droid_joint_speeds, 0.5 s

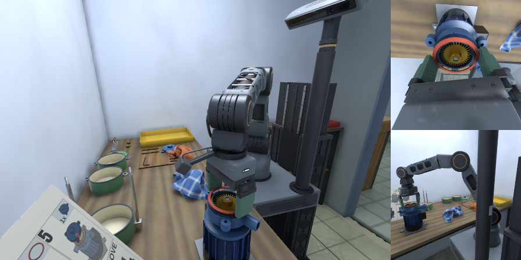R joints -50 22 81 0 77 34, 369 375 188, 0 0 -100, 28 -96 0, 88. Torso joints 377. Base. Camera 510 679 445, -21 -93 -30, -97 23 -2

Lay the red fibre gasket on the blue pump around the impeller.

[0.00, 0.00, 0.02, 0.00, -0.02, 0.01, 0.09, 0.000, 0.000, 0.000, 0.000]
